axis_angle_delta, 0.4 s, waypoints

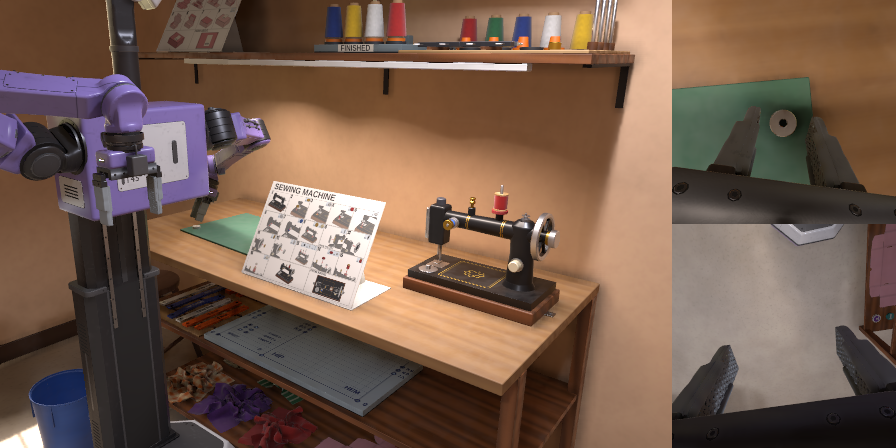R 367 -211 1154, 0 0 -100, 0 100 0, 94. L -377 493 855, -13 -40 -91, -95 32 -1, 45. Base. Camera 1319 -769 1445, -60 75 -29, 78 63 1

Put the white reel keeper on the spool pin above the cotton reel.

right position: 0.0 0.0 0.0
left position: -0.2 -0.7 -1.4; rotation: 0.59 0.81 0.02 0.1
base: 0.0 0.0 0.0
